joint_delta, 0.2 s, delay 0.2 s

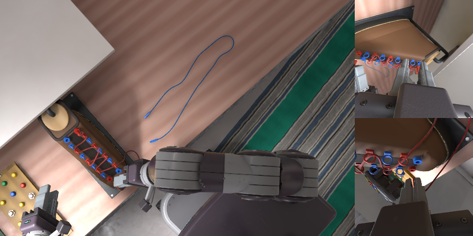R joints -40 43 20 123 -16 -53 108, 355 132 968, 41 61 -68, -63 -35 -69, 5. L joints 34 18 28 109 -99 -52 149, 456 263 1108, 57 -56 -60, 70 -5 71, 21. Torso joints 807. Base. Camera 258 -5 2266, 8 -9 -99, -73 -69 0

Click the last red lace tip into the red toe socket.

R496521494474504510560495 L501500500500500499499500 B500500500
